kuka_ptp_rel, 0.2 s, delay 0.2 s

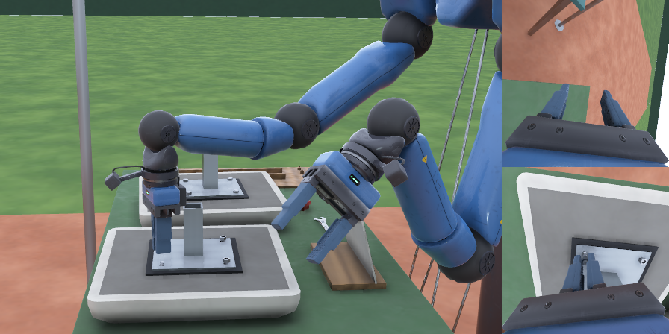R joints -19 55 46 0 -101 -168, 683 -12 116, 0 0 -100, 12 -99 0, 12. L joints 20 15 133 0 -98 -113, 552 387 261, 72 26 -64, 69 -17 71, 60. Torso joints 631. Base. Camera 861 1218 587, -27 -93 -25, -96 27 1

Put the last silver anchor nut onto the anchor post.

R: PTP_REL {A1 0.02, A2 -0.04, A3 -0.24, A4 0.01, A5 0.29, A6 -0.02}
R: GRIP(0.0)
